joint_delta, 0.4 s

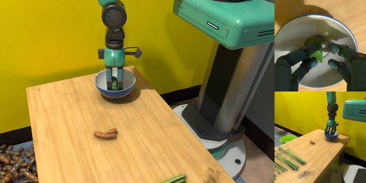R joints 17 64 133 0 -17 -88, 364 -92 55, 0 0 -100, 32 95 0, 23, tips 18 -15 147, 18 25 147, -18 24 147, -18 -15 147. Torso joints 518. Camera 566 527 523, -34 -71 -61, -92 39 5

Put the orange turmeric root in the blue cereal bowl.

R499430532499538502501t500500500i500500500m500500500r500500500
